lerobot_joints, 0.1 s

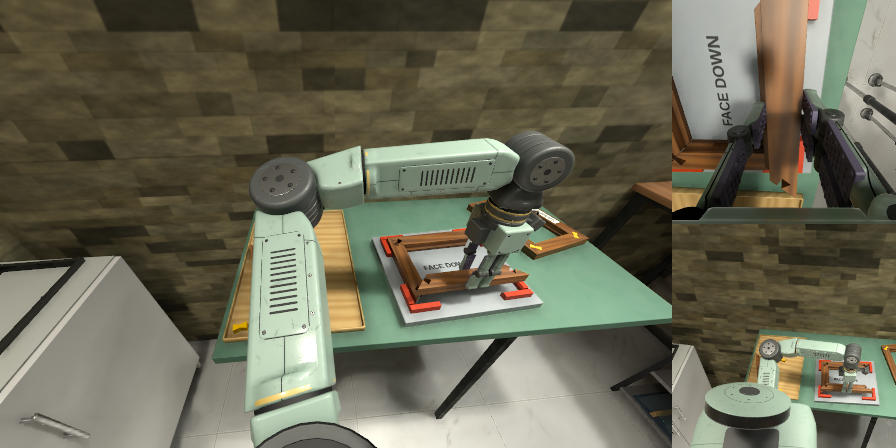R joints -5 108 78 105 69 97 -12, 519 -358 92, 0 1 -100, -100 3 0, 33. Torso joints 618. Base. Camera 241 -16 490, 77 -15 -62, -19 -98 0
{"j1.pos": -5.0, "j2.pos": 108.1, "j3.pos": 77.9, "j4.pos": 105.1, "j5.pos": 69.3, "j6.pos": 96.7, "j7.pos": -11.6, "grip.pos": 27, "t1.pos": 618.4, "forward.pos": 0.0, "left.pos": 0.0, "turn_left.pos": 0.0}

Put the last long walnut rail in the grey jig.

{"j1.pos": -4.3, "j2.pos": 107.5, "j3.pos": 78.6, "j4.pos": 105.5, "j5.pos": 70.1, "j6.pos": 95.7, "j7.pos": -11.7, "grip.pos": 20, "t1.pos": 618.5, "forward.pos": 0.0, "left.pos": 0.0, "turn_left.pos": 0.0}
